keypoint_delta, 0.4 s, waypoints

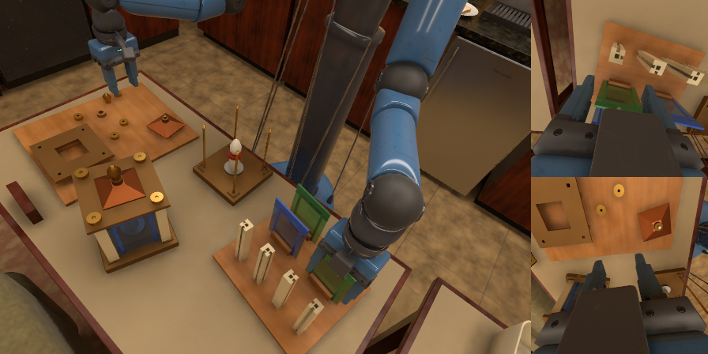R -291 543 707, 0 100 0, 66 0 75, 45. L 196 561 233, -10 99 -10, -70 0 71, 71. Base. Camera 765, 10 77 63, 99 -13 0

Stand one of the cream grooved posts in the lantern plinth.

R500500499 L491522470492490461445490492 B500500500
